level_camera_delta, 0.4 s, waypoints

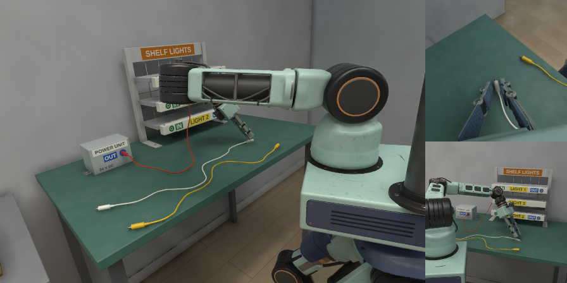R 112 346 1011, 54 81 21, 36 0 -93, 22. Base. Camera 1193, -3 34 94, 100 9 0

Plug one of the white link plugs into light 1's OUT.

R501524501500499500499
